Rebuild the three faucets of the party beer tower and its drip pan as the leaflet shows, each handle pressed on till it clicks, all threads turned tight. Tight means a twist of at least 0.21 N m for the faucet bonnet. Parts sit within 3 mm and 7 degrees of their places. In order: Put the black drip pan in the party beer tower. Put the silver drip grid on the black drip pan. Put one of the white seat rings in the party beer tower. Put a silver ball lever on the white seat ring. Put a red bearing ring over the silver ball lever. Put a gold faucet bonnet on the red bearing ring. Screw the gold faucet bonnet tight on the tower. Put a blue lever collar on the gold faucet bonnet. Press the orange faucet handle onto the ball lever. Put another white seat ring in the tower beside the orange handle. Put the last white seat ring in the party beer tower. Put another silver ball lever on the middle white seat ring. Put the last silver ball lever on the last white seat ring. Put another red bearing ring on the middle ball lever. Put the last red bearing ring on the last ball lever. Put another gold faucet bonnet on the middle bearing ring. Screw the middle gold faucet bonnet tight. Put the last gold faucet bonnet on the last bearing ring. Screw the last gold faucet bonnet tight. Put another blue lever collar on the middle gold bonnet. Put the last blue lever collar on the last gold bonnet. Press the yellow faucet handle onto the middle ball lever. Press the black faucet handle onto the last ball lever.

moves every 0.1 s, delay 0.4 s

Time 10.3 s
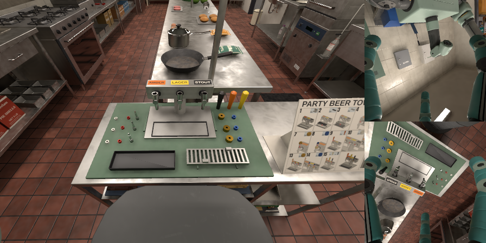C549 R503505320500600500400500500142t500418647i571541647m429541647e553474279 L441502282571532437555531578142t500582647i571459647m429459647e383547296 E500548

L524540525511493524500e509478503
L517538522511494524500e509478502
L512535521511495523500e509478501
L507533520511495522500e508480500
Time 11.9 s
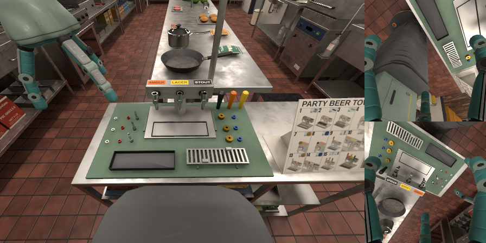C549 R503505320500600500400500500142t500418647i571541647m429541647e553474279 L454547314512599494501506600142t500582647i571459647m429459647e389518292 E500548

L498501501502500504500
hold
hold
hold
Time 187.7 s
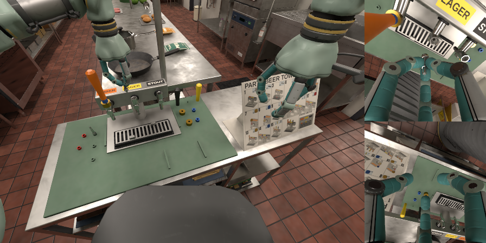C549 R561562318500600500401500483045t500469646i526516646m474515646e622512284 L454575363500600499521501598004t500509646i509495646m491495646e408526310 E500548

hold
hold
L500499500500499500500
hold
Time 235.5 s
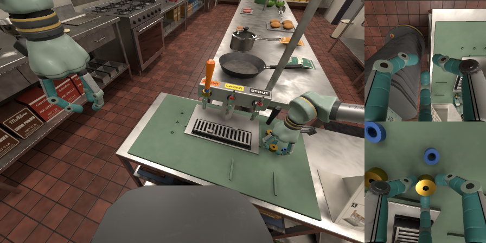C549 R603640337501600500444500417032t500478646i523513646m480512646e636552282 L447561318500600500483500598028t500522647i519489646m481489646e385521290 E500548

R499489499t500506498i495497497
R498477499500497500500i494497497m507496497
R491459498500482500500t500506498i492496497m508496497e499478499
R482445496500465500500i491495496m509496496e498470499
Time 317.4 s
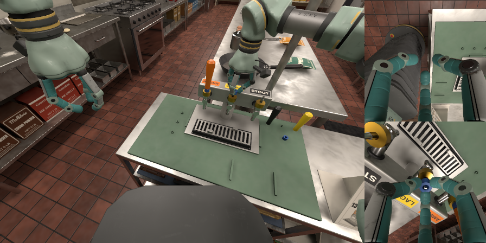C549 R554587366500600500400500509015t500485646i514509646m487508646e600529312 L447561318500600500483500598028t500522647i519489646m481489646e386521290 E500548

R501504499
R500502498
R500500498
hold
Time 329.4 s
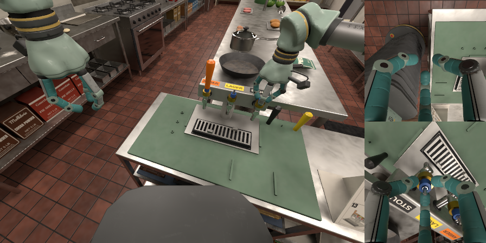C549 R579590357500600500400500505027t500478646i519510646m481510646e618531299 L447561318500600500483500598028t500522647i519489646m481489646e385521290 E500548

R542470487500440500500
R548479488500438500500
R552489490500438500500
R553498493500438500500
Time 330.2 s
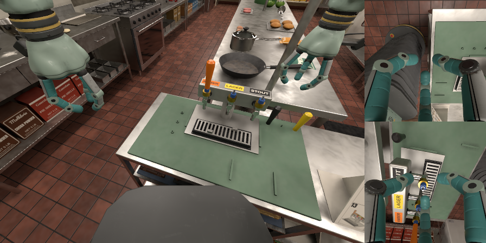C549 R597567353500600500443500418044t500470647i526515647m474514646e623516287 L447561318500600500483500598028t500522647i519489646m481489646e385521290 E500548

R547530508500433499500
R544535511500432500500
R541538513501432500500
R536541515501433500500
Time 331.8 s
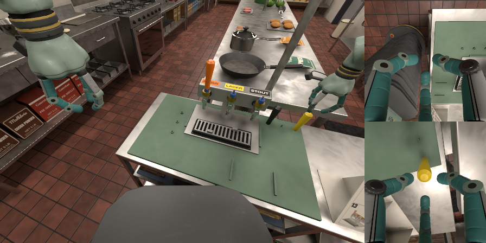C549 R644608364500600500591500542044t500470647i526515647m474514646e624542296 L447561318500600500483500598028t500522647i519489646m481489646e385521290 E500548

hold
R499498497
hold
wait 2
R497502498
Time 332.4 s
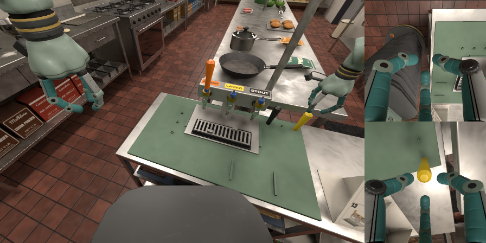C549 R644608364500600500591500542044t500470647i526515647m474514646e624542296 L447561318500600500483500598028t500522647i519489646m481489646e385521290 E500548

R497508498
R497516498
R498521498
R498523498
R498521498
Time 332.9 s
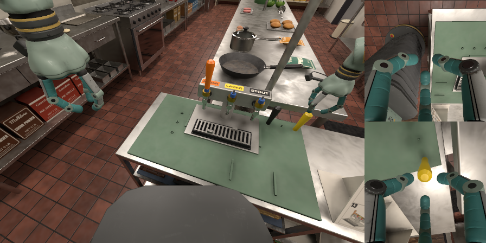C549 R644608364500600500591500542044t500470647i526515647m474514646e625542296 L447561318500600500483500598028t500522647i519489646m481489646e385521290 E500548

R499515498
R499510499
hold
hold
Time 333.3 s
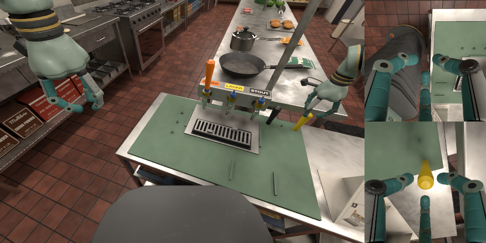C549 R643614364500600500591500542044t500470647i526515647m474514646e625545296 L447561318500600500483500598028t500522647i519489646m481489646e385521290 E500548

hold
hold
R499498498500501500500t500509500i492495500m507496501
R499498498500502500500t500504499i496498499m503499500
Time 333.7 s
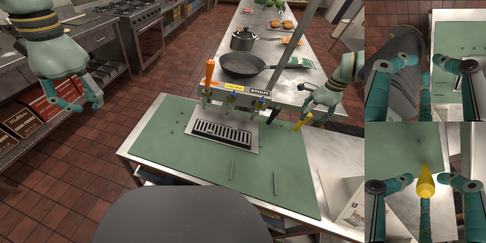C549 R643620364500600500591500542044t500470647i526515647m474514646e625548296 L447561318500600500483500598028t500522647i519489646m481489646e385521290 E500548

R499498498500503500500t500511496i486492494m513493495
Rt500506500i495497500m504498500
R499498498500503500500t500503501
R499498498500503500500t500505498i493496497m508495497
R499499498500503499500t500514492i481488488m520488488
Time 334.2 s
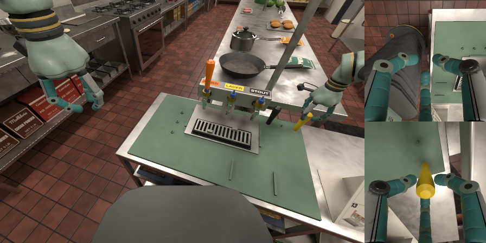C549 R643620364500600500591500541033t500476647i522512647m478513647e625548296 L447561318500600500483500598028t500522647i519489646m481489646e385521290 E500548

R499498498500503499500t500519489i475485483m525485483
R499489498
R498477498t500521489i475486483m525486483
R491460497500502500500m525485483
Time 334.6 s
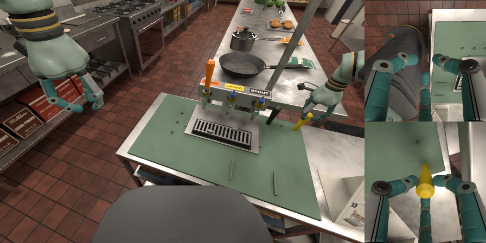C549 R643619364500600500593500537028t500478646i519511646m481511646e625548296 L447561318500600500483500598028t500522647i519489646m481489646e385521290 E500548

R481448496500507500500
R469442495500526500500i475485483e501472493
R460443494500545500500
R454446494500560500500
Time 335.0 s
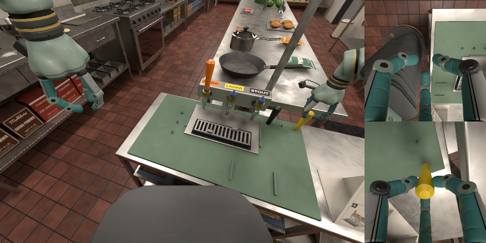C549 R643616364500600500594500535025t500479645i518510645m482510645e625546296 L447561318500600500483500598028t500522647i519489646m481489646e385521290 E500548

R451448494500566500500
R449450495500568501500
R447452495500568501500
R446454496500568501500
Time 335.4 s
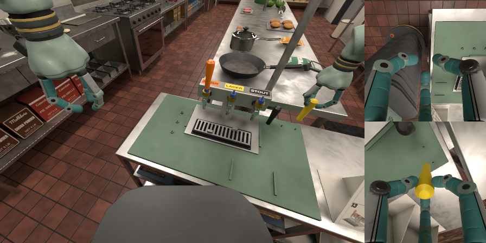C549 R633597363500600500600500503025t500479645i517510645m482510645e627537292 L447561318500600500483500598028t500522647i519489646m481489646e385521290 E500548

R445455496499568500500
R444456498499568500500
R443458499500568500500
R442460500500568500500
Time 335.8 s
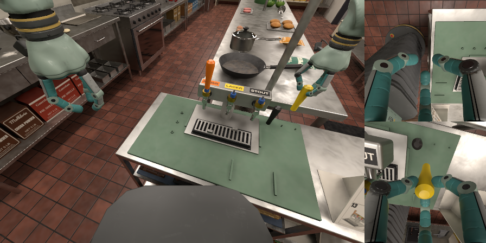C549 R615581361500600500572500430025t500479645i517510645m482510645e625528291 L447561318500600500483500598028t500522647i519489646m481489646e385521290 E500548

R441462500500569500500
R439465502500569501500
R438468503500568501500
R436474506500568500500
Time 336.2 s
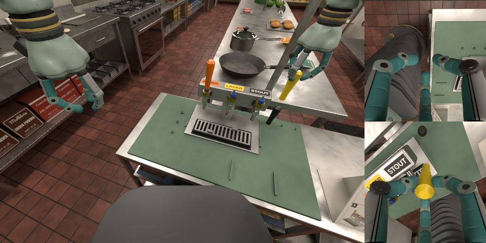C549 R596566361500600500500500400025t500479645i517510645m482510645e619521294 L447561318500600500483500598028t500522647i519489646m481489646e385521290 E500548

R436480507500567500500
R440493509500564500500
R449506509500558500500
R467515506500540501500
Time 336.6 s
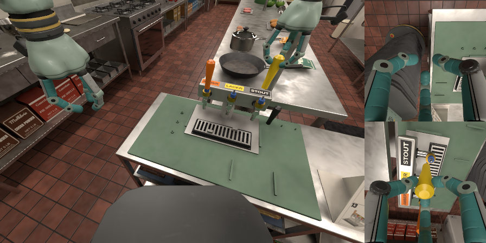C549 R576555362500600500427500431025t500479645i517510645m482510645e608515300 L447561318500600500483500598028t500522647i519489646m481489646e385521290 E500548

R485517503500521501500
R497512500501507501500
hold
hold
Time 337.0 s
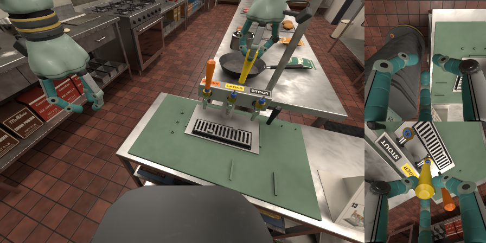C549 R556553366501600500400501498025t500479645i517510645m482510645e594514308 L447561318500600500483500598028t500522647i519489646m481489646e386521290 E500548

hold
hold
hold
hold
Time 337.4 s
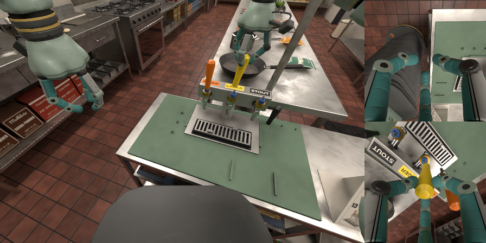C549 R554557366500600500400500509025t500479645i517510645m482510645e593518311 L447561318500600500483500598028t500522647i519489646m481489646e385521290 E500548

R502499499
hold
R502500499
hold
hold
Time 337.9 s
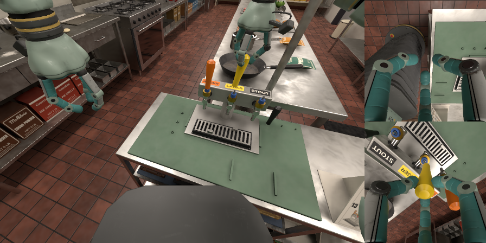C549 R554557366500600500400500509025t500479645i517510645m482510645e593518311 L447561318500600500483500598028t500522647i519489646m481489646e386521290 E500548

hold
hold
R500500498500500498500
R500503497500500496500
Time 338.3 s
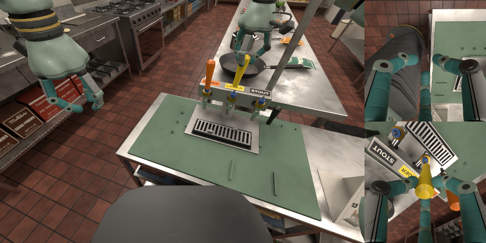C549 R554558367500600500400500509025t500479645i517510645m482510645e593518311 L447561318500600500483500598028t500522647i519489646m481489646e386521290 E500548

R499505497500500496500
R499506498
R500506498
R501506498
R501506498
R501505498
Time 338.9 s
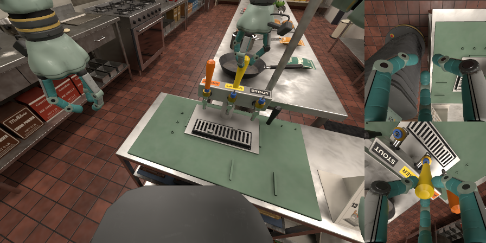C549 R554559366503600500400503509025t500479645i517510645m482510645e593518311 L447561318500600500483500598028t500522647i519489646m481489646e386521290 E500548

R500505499
R500505499
R500506499i476484484m525485484
R501506498
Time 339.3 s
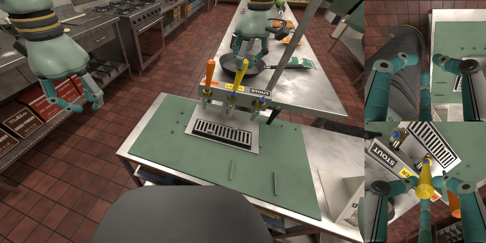C549 R554561366504600500400504509025t500479645i517510645m482510645e593519311 L447561318500600500483500598028t500522647i519489646m481489646e386521290 E500548

R501506498
R501505498
R500505499
R500505499
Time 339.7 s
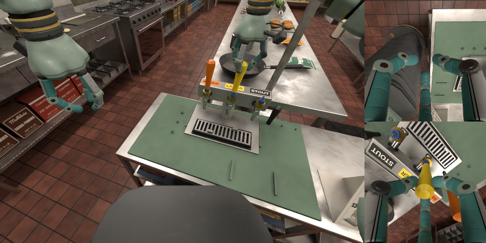C549 R554564366504600500400504509025t500479645i517510645m482510645e594521312 L447561318500600500483500598028t500522647i519489646m481489646e386521290 E500548

R500507498
R501509498
R501511499
R502513500
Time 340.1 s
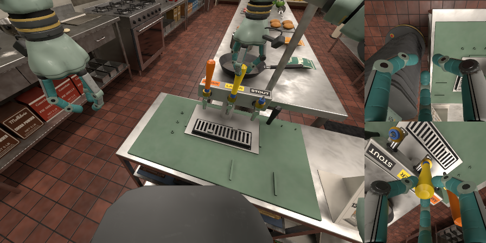C549 R554566366504600500400503509025t500479645i518510645m482510645e595522312 L447561318500600500483500598028t500522647i519489646m481489646e386521290 E500548

hold
R501499500500500500500i475486483m525486483
hold
R501500499499500500500
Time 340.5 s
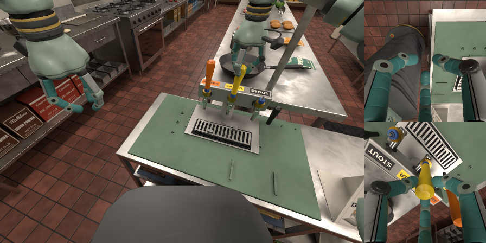C549 R554566367503600501400503509025t500479645i518510645m482510645e595523313 L447561318500600500483500598028t500522647i519489646m481489646e386521291 E500548

hold
hold
hold
R500499498
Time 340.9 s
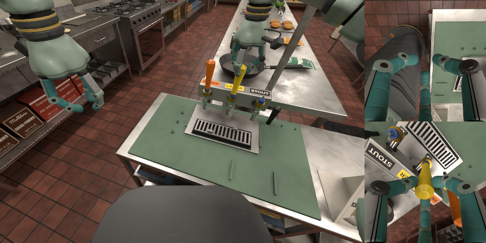C549 R554566367504600501400503509025t500479645i517509645m482510645e595523312 L447561318500600500483500598028t500522647i519489646m481489646e386521291 E500548

R500498498
R500497498
R500496498
hold
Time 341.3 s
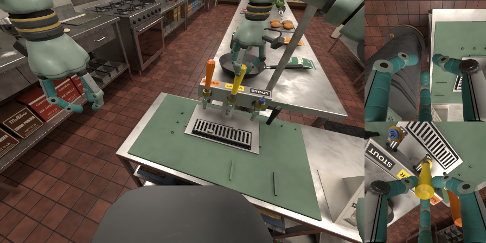C549 R554566366504600501400503509025t500479645i517510645m482510645e595523312 L447561318500600500483500598028t500522647i519489646m481489646e386521290 E500548

R500496498
hold
hold
R500498498
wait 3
R500497498500499500500t500513494i484491491m516490491
R500496498500498499500t500502499i497498499m503498499
Rt500499500i501500500m499501500
R500496498500497500500t500498500i502501500m498501500
R501497498500497500500t500497500i503501500m498502500
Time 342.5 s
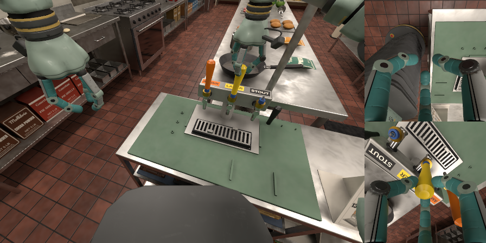C549 R554566366504600501400503509025t500479645i517510645m482510645e595522312 L447561318500600500483500598028t500522647i519489646m481489646e385521290 E500548

R501497498500497500500t500497500i503501500m498502500
R501490499i502501500
R502481499i503502500m498501500
R511468501t500498501i503502501m497501501
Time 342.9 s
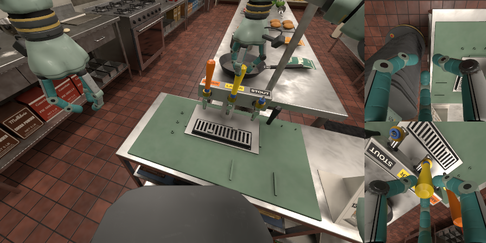C549 R554565366504600500400504507030t500476646i519511645m480511645e594522312 L447561318500600500483500598028t500522647i519489646m481489646e386521290 E500548

R523464503t500497501i503503501m497502501
R539476505500501500500i503502501
R552496507m498501500
R560517508500501500500
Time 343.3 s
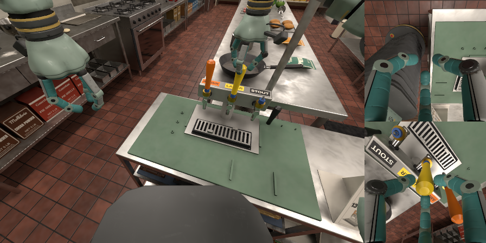C549 R554563366504600500400504504035t500473646i522512645m478513645e594520311 L447561318500600500483500598028t500522647i519489646m481489646e386521290 E500548

R561529508500501501500m499500500
R558536507
R554540505500501501500
R550543504
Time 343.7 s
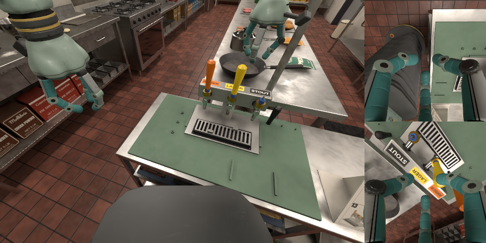C549 R565554368504600500400504505042t500471647i525514646m475515646e595514308 L447561318500600500483500598028t500522647i519489646m481489646e386521290 E500548

R547545503500502501500
R545547503
R543549503
R541552503500501501500
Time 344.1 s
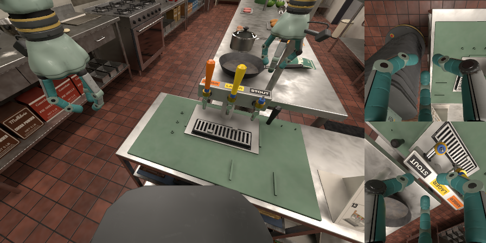C549 R585566371503600500400503506043t500471647i525515646m475515646e605522306 L447561318500600500483500598028t500522647i519489646m481489646e385521290 E500548

R538553502
R533552501
R526549501501501500500
R516539500
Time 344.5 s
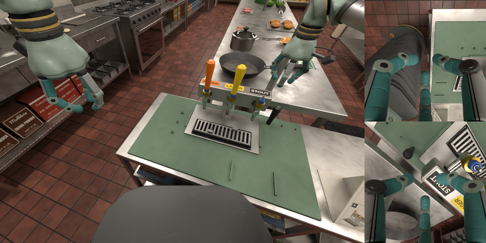C549 R601582373502600499400502508043t500471647i526515646m474515646e613532304 L447561318500600500483500598028t500522647i519489646m481489646e385521290 E500548

R507527499
R501513499
R499505498
hold
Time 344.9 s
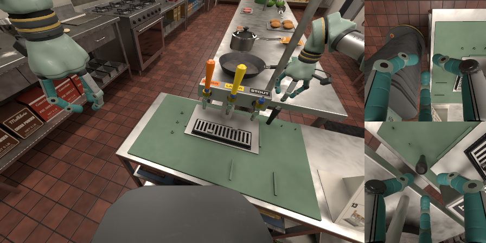C549 R613601374501600499400501508043t500471647i526515646m474515646e617543304 L447561318500600500483500598028t500522647i519489646m481489646e385521290 E500548

hold
hold
hold
hold
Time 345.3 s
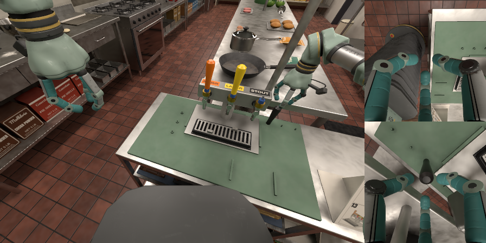C549 R615608374501600500400501509043t500471647i526515646m474515646e618548303 L447561318500600500483500598028t500522647i519489646m481489646e385521290 E500548

hold
R498498498
hold
hold
R499498499
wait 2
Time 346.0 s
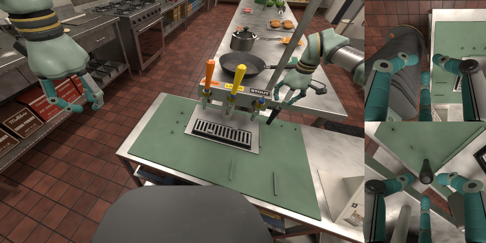C549 R615608374501600500400501509043t500471647i526515646m474515646e618548303 L447561318500600500483500598028t500522647i519489646m481489646e385521290 E500548

R499503499
R499508499
R498516499
R499521499500500501500
R499523499
R500520499
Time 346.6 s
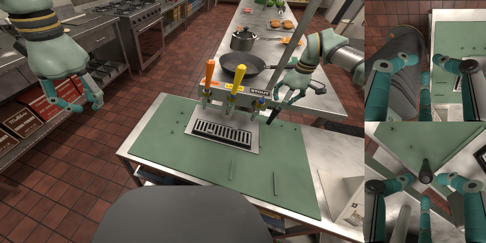C549 R614609374501600500400501509043t500471647i526515646m474515646e618548303 L447561318500600500483500598028t500522647i519489646m481489646e385521290 E500548

R499515499
R499509498
R499504498
hold
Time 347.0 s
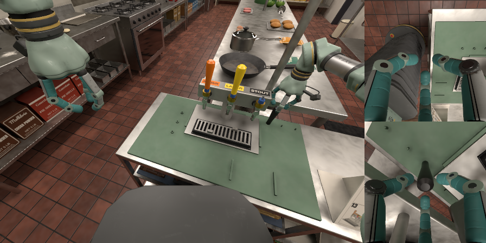C549 R614616375500600500400500509043t500471647i526515646m474515646e617552304 L447561318500600500483500598028t500522647i519489646m481489646e385521290 E500548

hold
hold
R499499499500499500500t500508500i493496500m507496500
R499499499500498500500t500503499i497499499m503499499
